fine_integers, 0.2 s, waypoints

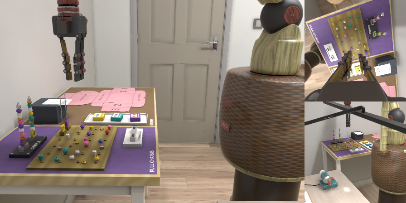R 716 -74 218, -2 0 -100, 90 -44 -2, 23. Base. Camera 661 808 368, -22 -94 -27, -97 22 1
71575,-7373,21797,-26586,-16516,164,2293,0,0,0

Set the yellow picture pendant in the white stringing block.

74714,-9057,21109,-25261,-18589,101,2292,15,8,0
